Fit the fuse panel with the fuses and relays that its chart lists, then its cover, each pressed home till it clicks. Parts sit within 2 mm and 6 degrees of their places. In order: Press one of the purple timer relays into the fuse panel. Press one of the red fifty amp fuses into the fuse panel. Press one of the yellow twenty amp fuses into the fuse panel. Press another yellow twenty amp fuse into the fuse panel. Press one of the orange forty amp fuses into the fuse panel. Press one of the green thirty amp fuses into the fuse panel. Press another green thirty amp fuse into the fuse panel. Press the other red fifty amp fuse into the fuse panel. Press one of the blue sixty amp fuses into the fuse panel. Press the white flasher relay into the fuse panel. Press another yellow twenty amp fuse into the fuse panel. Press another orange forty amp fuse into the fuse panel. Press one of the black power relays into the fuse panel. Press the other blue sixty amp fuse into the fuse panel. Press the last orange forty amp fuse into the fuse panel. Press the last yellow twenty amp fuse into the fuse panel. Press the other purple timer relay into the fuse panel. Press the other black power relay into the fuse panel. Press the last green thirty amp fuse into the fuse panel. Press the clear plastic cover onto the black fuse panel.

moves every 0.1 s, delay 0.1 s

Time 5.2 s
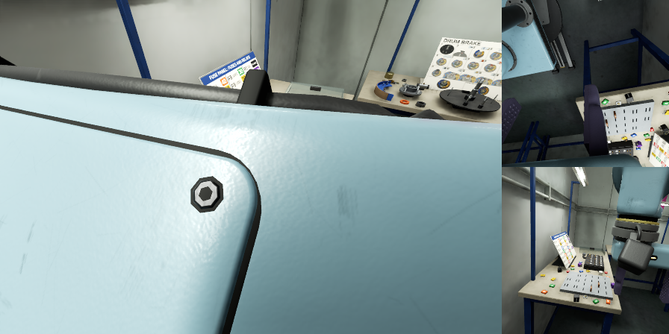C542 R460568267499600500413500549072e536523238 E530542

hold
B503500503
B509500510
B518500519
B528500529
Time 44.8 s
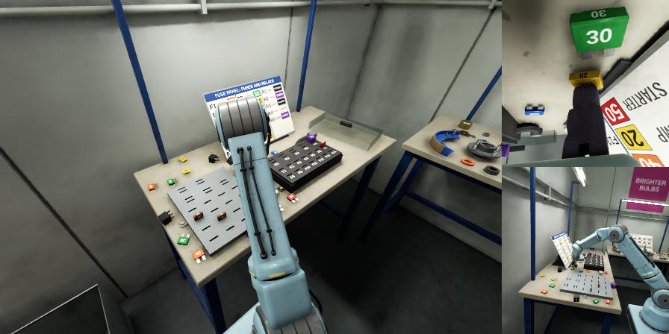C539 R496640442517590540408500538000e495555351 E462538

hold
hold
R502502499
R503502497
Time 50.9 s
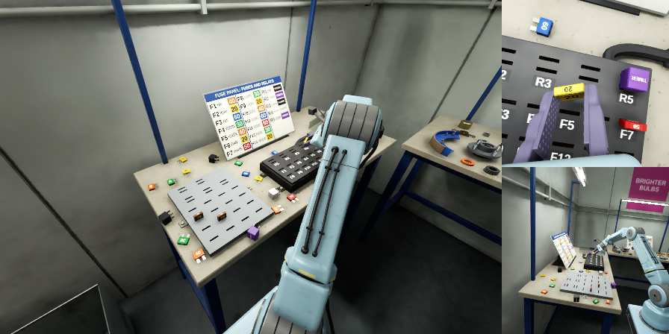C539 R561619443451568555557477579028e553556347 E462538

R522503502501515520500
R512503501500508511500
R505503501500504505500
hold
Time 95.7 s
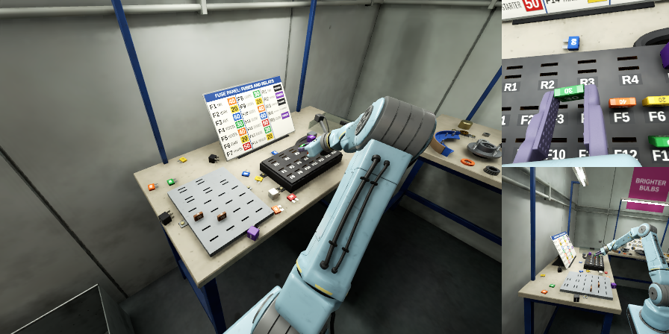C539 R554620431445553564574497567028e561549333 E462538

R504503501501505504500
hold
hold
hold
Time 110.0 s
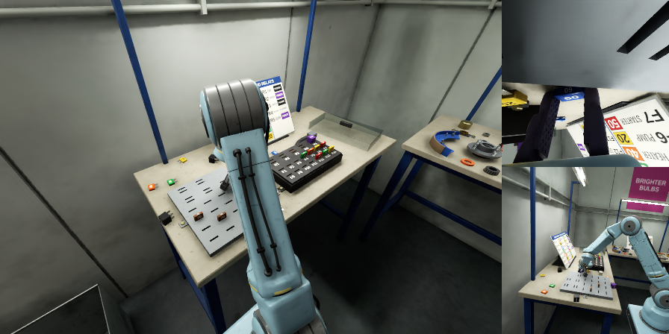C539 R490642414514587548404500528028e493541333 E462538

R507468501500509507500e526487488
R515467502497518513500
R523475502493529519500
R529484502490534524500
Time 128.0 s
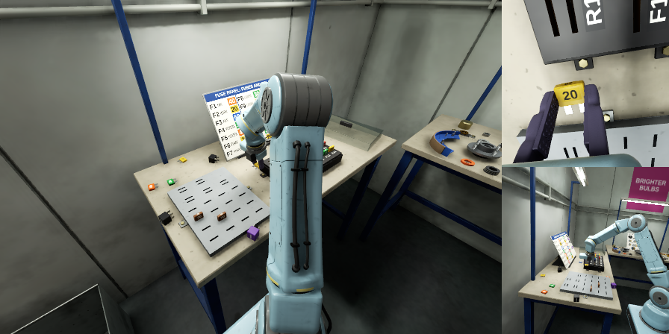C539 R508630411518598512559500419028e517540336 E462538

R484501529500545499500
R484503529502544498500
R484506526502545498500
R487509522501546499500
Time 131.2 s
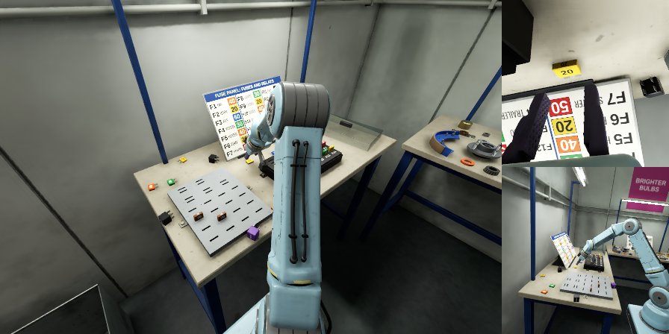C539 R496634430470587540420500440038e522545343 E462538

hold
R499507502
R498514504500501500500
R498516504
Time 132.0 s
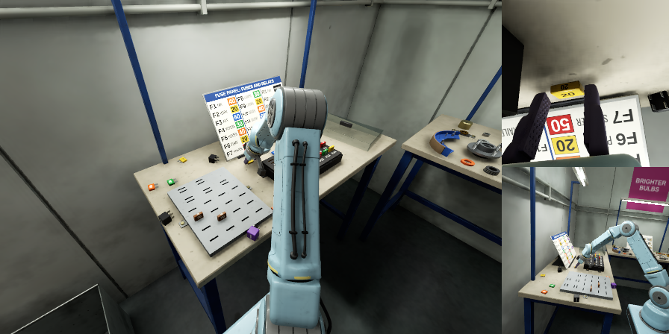C539 R495642432470587540420500441038e522549347 E462538

hold
hold
hold
R500500500500500500462
hold
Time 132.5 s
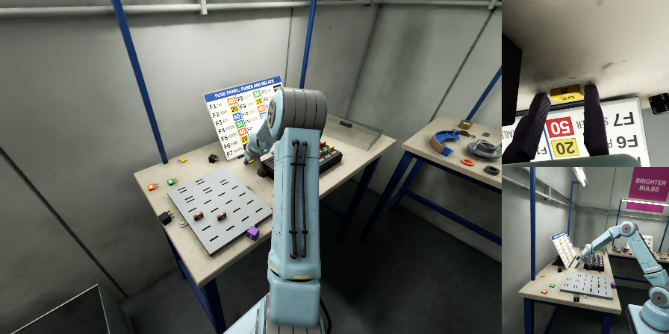C539 R495642432470587540420500441038e522549348 E462538

hold
hold
hold
hold
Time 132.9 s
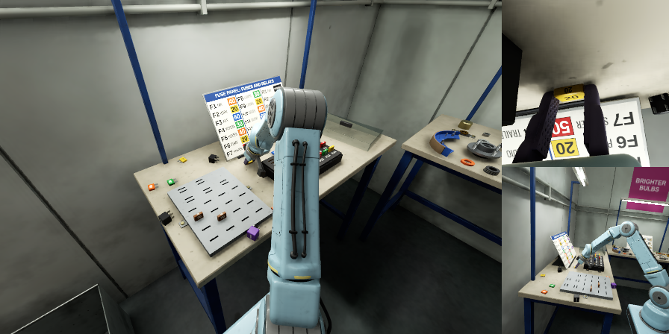C539 R495642432470587540420500441028e522549348 E462538

R500496500
R500490500
R502479500499504502500
R504468499497510507500
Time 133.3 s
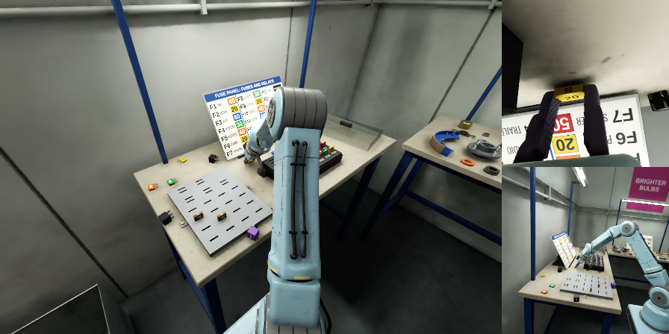C539 R495640432470587540420500441028e522548347 E462538

R508467496493518514500
R514475494488528522500
R517483494485533526500
R518487493483534527500
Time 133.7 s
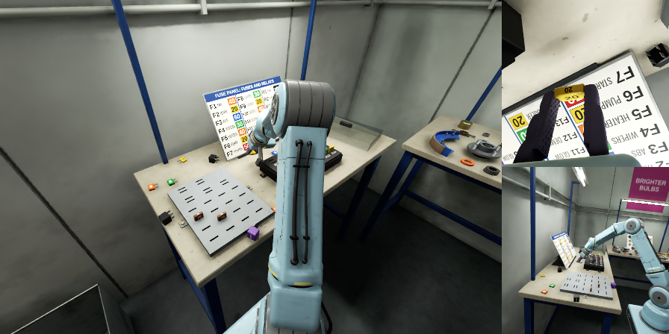C539 R499628431463584540409476466028e524543340 E462538

R520490492482534527500
R523491492481533527500
R526492491481533526500
R529493490482533526500
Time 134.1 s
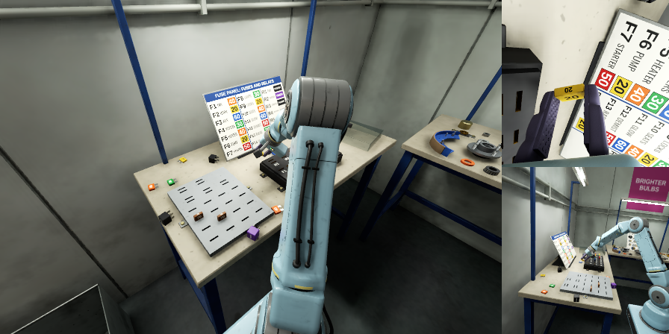C539 R507622427451577541425439524028e529541337 E462538

R531494489482533526500
R532495490482533526500
R531497491482533527500
R528499491481532528500
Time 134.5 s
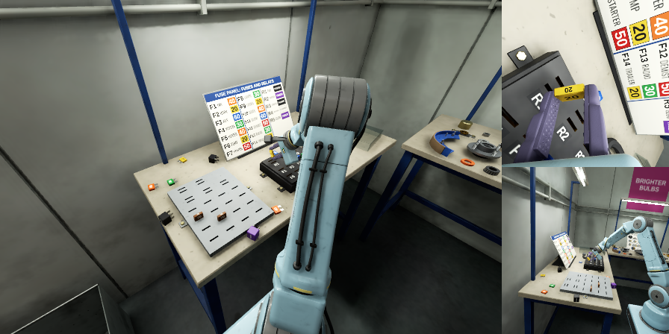C539 R521620423444568548477432570028e534539333 E462538

R524500493481531529500
R522500494482531529500
R521501494482531530500
R519502495483529529500
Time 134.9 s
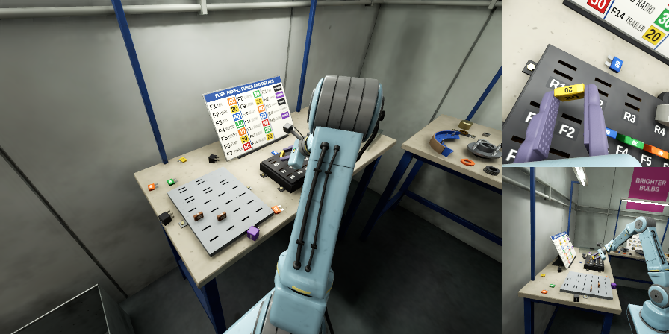C539 R532619419442558558541459581028e537539331 E462538

R514504496486523524500
R509506498491516516500
R505504499495509508500
R502502499498503503500
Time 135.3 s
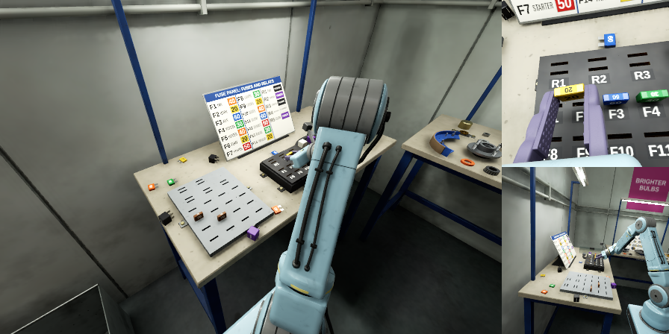C539 R539621418445550567576497565028e539539331 E462538

hold
hold
hold
R500506501500500500500
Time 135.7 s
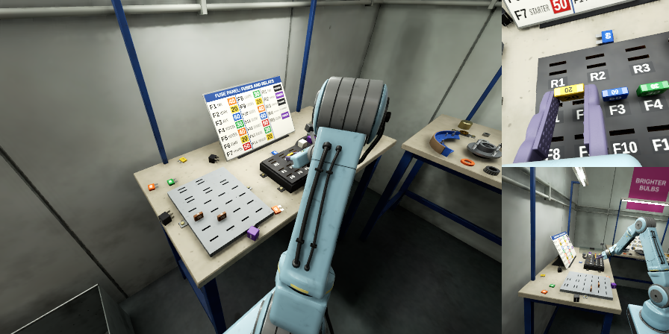C539 R539621417446550568578500562028e539539331 E462538

R500511502500501500500
R501512501
R500511500
R500512500
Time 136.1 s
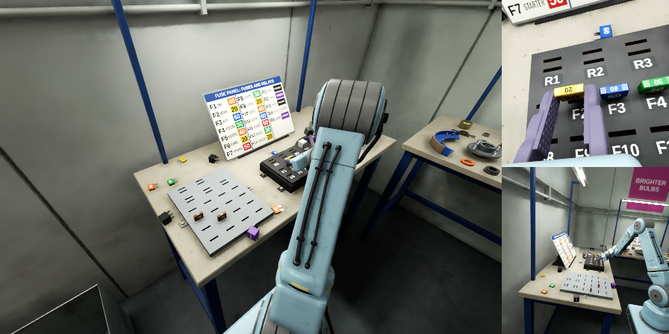C539 R540625418447550568579500562028e540541334 E462538

R500512500499500500500
R499512500498500499500
R499512500498500498500
R499512500
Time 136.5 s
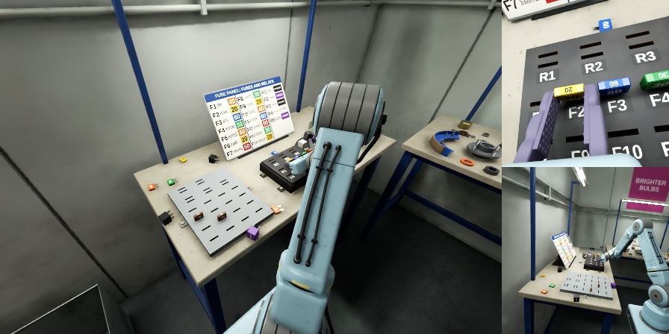C538 R540629418446550568579500561028e541543336 E462538

hold
hold
R499504500
R499501500499500500510
R499500500500500500500
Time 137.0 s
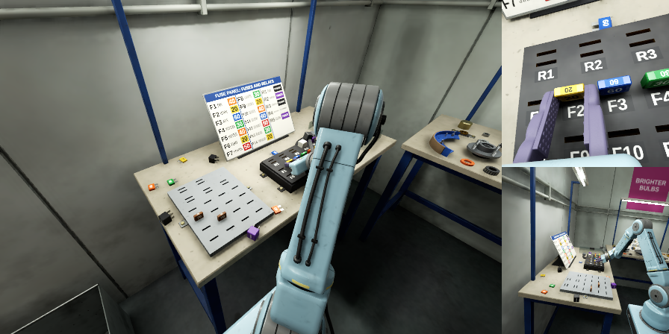C538 R540629418447550568579500561028e541543336 E462538

hold
R499499500
R500498499500499500500
R502494498
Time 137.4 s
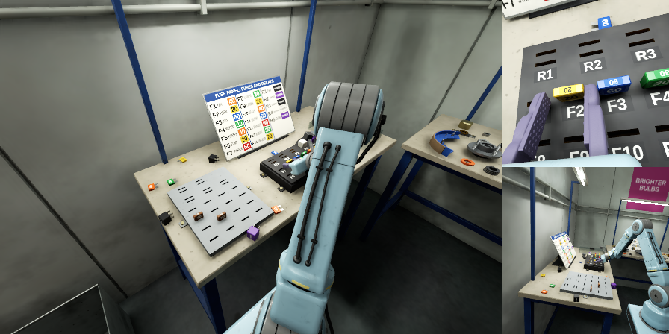C539 R540629418447550568579500561038e541543336 E462538

R504489494500499499500
R503484487498495494500
R499483480495489487500
R491489475491483479500
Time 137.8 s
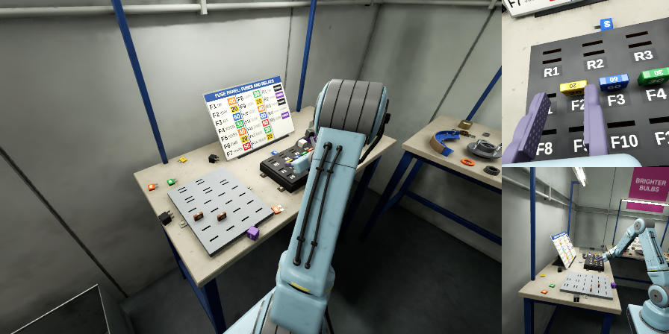C539 R541625415446553566576498564038e540540332 E462538

R485497471488478472500
R483501469487478470500
R483502468487480471500
R481503465487479470500
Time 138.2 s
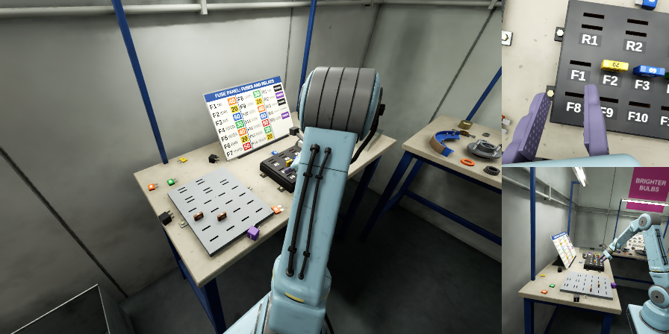C539 R535622403456580541551485585038e530533323 E462538

R478504462488479470500
R478505463491479471500
R479507466495478471500
R482508471498478472500
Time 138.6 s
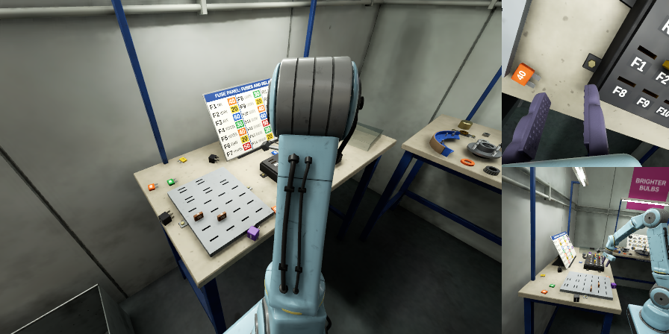C539 R526624387487598516515485598038e518528313 E462538

R485508476500478473500
R488509480500479475500
R488513482499480477500
R489517485498481478500
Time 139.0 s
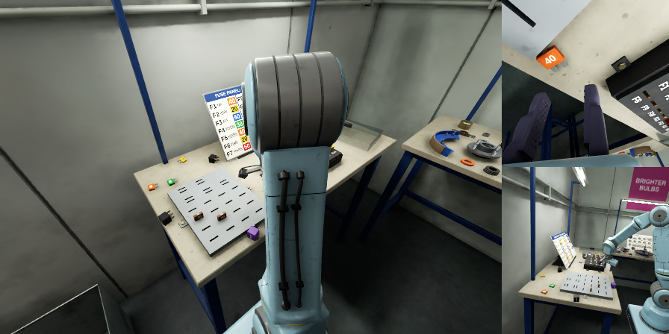C539 R520628376521596517477488596038e510526305 E462538

R493515490497486485500
R497511495497493493500
R500507498e498502507
R500503500499500499500e501501504
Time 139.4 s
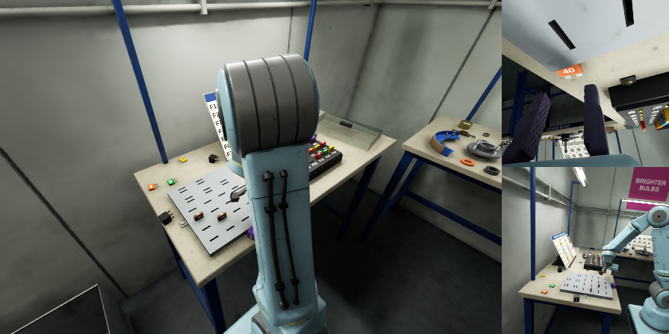C539 R517634371538590520456499590038e503527307 E462538

hold
hold
R500507501
R501513501
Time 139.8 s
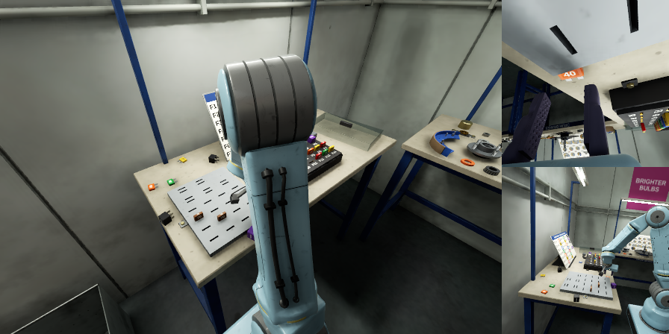C539 R517635371539590519456500590038e504528308 E462538

R502516502
R503514501
R502511501
R501506501
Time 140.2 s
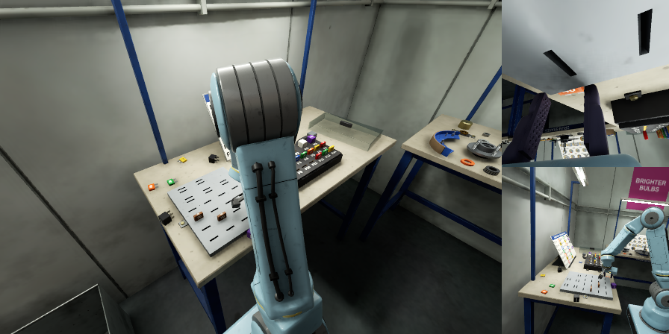C539 R518641371539590519456500590038e501530313 E462538

R501503500
hold
hold
hold
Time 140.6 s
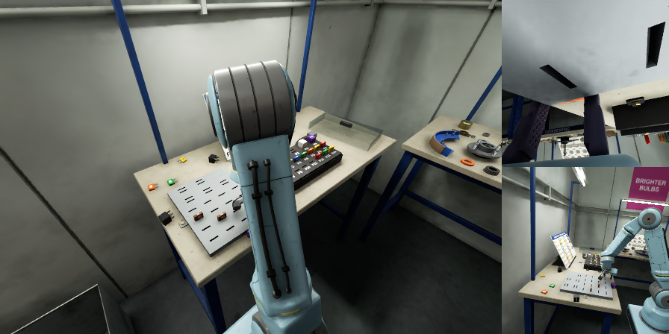C539 R518642371539590519456500590038e500530315 E462538

R500500500500500500462
hold
hold
hold
hold
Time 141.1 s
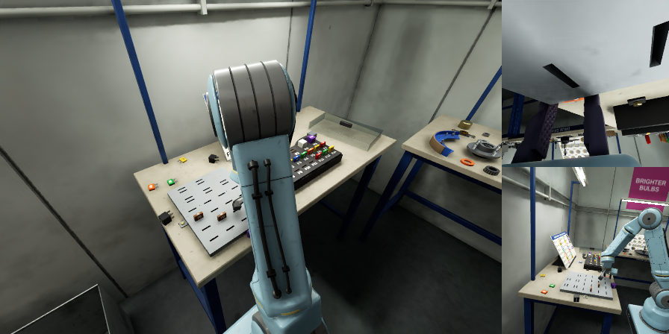C538 R518642371539590519456500590029e500530315 E462538

hold
R499496503
R499490503501500501500
R499480506503504506500
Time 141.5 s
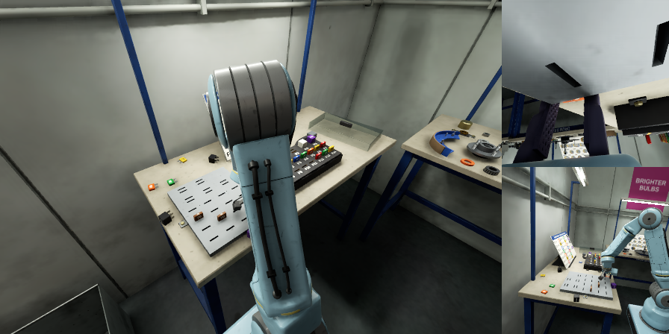C539 R518642371540590519456501590028e500530314 E462538

R502472509506512515500
R504473513506518521500
R505480516504520523500
R505485518502520524500
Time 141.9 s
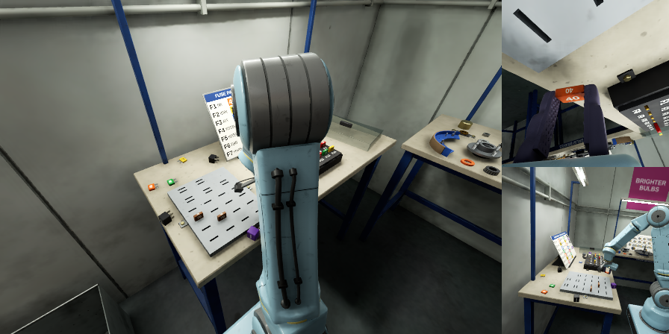C538 R519632375525595520472487595028e509527307 E462538

R507487520501520525500
R508488524502519526500
R508489528503519527500
R509491530506518528500
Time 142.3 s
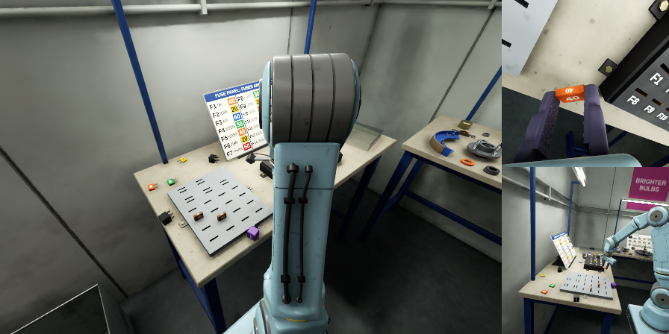C539 R522625384494598520508481598028e516527309 E462538

R510492532509517529500
R510493530510517529500
R509495527511517529500
R508496525512516529500
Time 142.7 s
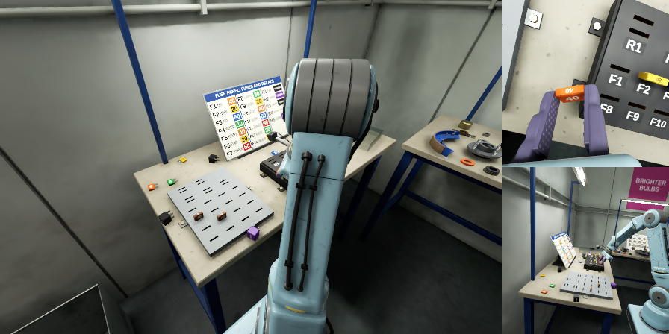C539 R526621398462585536542481589028e525530317 E462538

R508497524512518529500
R508499523511520530500
R506502517509516524500
R505504511505511515500
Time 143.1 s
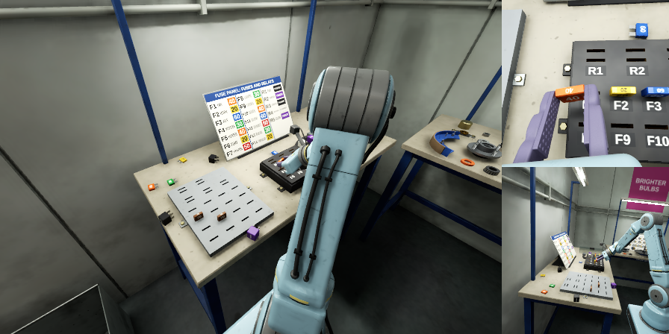C539 R530620409444555562571492570028e536534324 E462538

R502504505502506508500
hold
hold
hold
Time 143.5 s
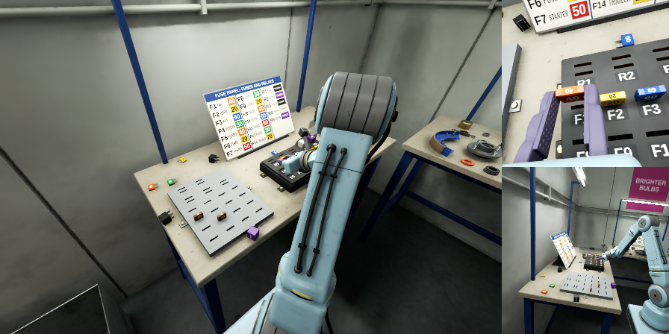C539 R531621412444543571579500562028e539537327 E462538

hold
R499505499
R499510499499500499500
R500512499
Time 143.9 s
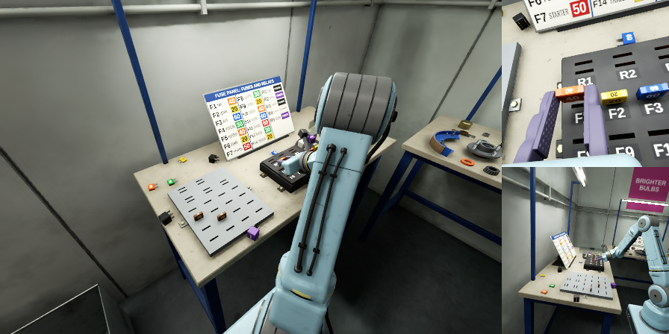C539 R531622411444544570578500562028e539537327 E462538

R500512500
R500511500
R500511500
R500512500499500499500
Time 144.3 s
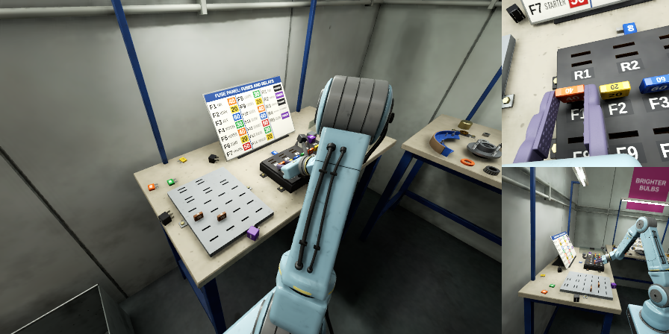C538 R531627411444544570578500562028e540539330 E462538

R500513501498500498500
R499511500
hold
hold
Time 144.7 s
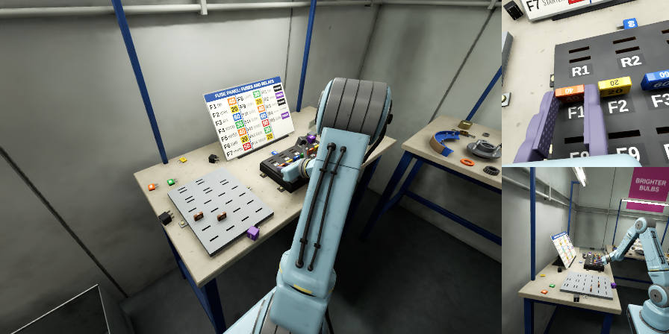C538 R531629411444544570578500562028e541540332 E462538

R500503500499500499500
R500500500500500499510
R500499500
hold
hold
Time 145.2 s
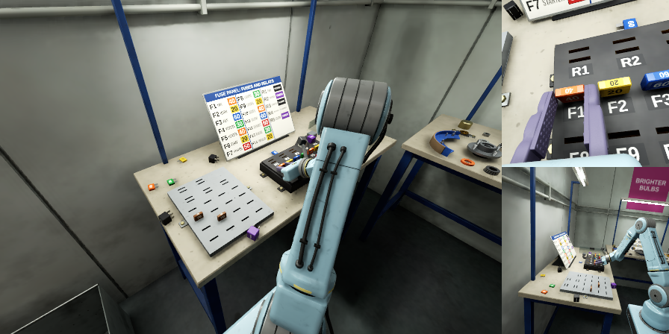C539 R531629411444544570578500562034e541540332 E462538

hold
R501496498
R504491495500500501504
R507486492
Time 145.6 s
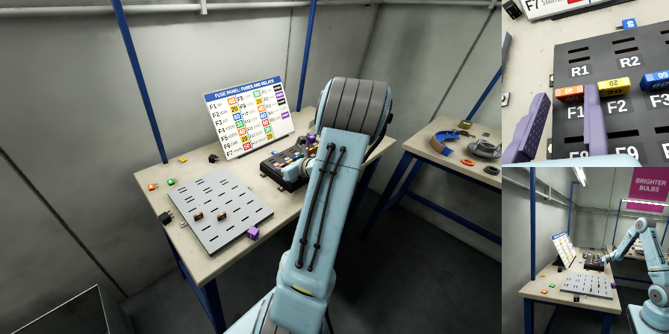C539 R532628411445545570578499562038e540540331 E462538

R507485491499499501500
R505488493
R504493496501500499500
R502496499
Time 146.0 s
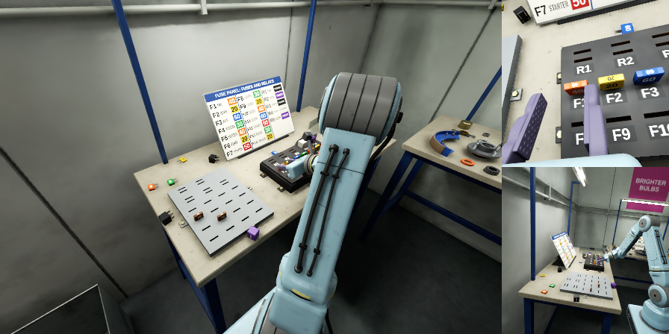C539 R534622408444544570578501563042e540537326 E462538

hold
hold
R500501500
hold
R500497500e503496498
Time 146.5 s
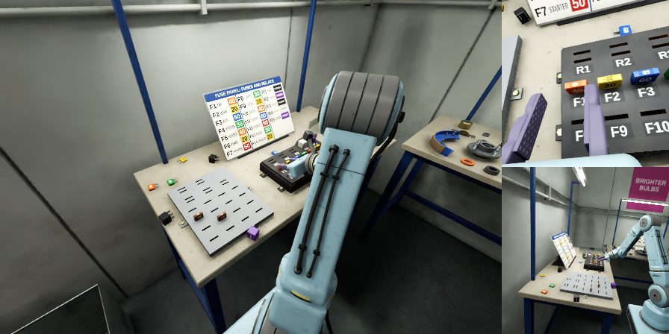C539 R535621407444544570578499562042e540536325 E462538

R500491500e503490498
R500484500e501484500
R499479500e499479500
R500474500e498477498
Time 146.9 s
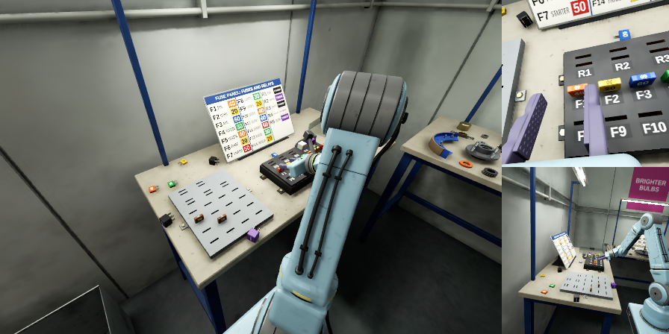C539 R535621407444544570578499562042e540536325 E462538

R500474500e498477497
R500477500e499478498
R500479500e500479500
R500480500e500480500
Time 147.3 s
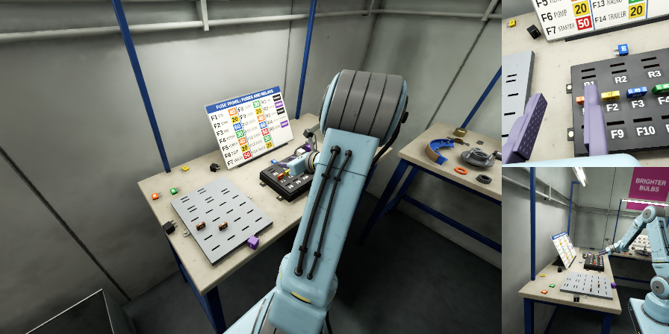C539 R535619407444544570578499562042e540535324 E462538

R500481500e500480500
R500481500e500480500
R500481500e500480500
R500481500e500480501
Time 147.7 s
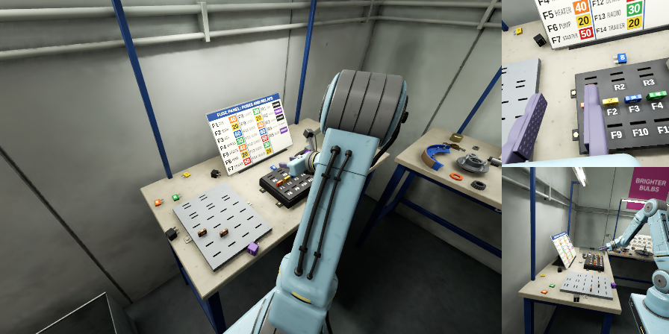C539 R535619407444544570578499562042e540535324 E462538

R500480500e500480500
R500480500e500480500
R501481500e501481500
R500485500e502482502
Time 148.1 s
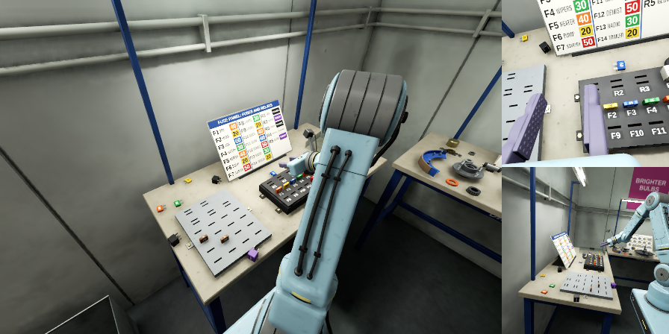C539 R535619407444544570578499562042e540535324 E462538

R500490500e502485504
R500496500
hold
hold
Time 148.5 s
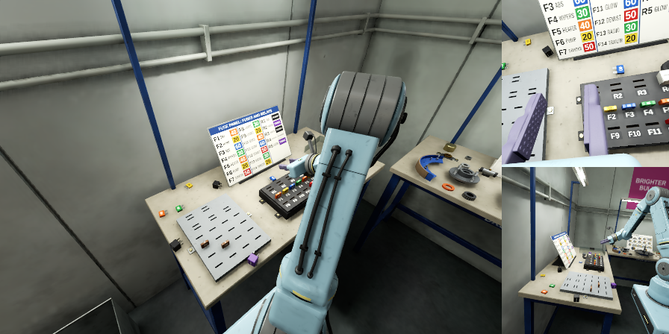C538 R535622407444544570578499562042e540536325 E462538

hold
hold
R494499502497496498500
R486499505494492496500
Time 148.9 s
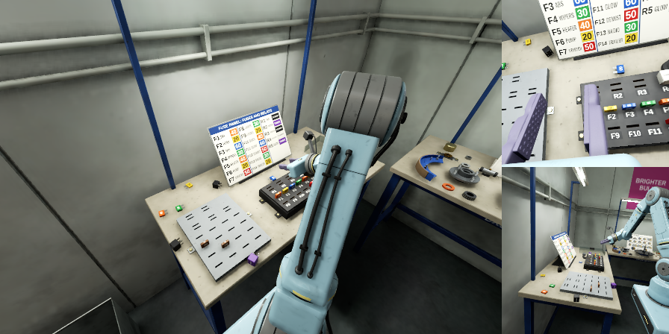C539 R535621407444544570578499562042e540536325 E462538

R475502508488485493500
R467507510482480491500
R463511512479479489500
R462512512478479488500
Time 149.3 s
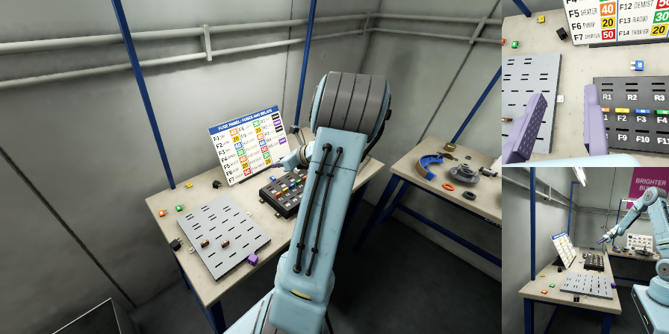C539 R524622410436560548563505577042e536537329 E462538

R459514514478479487500
R454517517479479485500
R449521519481480482500
R447523521485482479500
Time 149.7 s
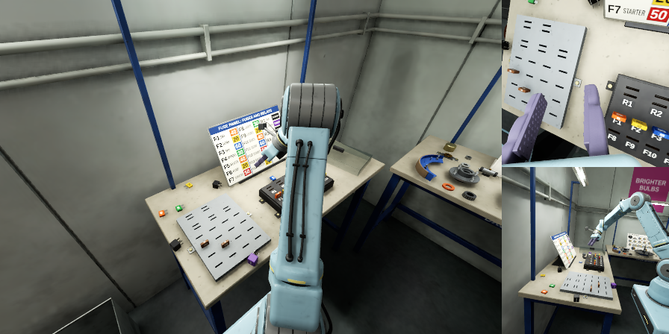C539 R506628417442581504539523589042e525547345 E462538

R449525523491485478500
R450527524495486475500
R453528524499488474500
R460527521502490475500
